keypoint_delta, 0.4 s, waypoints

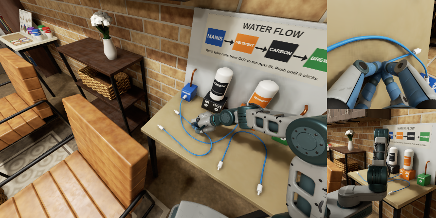R 184 634 489, -37 80 47, 20 -42 88, 0, tips 0 -9 159, 10 0 159, 0 8 160, -10 0 159. Base. Camera 657, 0 72 70, 100 0 0

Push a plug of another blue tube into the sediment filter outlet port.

R542502474500500500501500500t500526483i464500473m500462471r536500473 B500500500
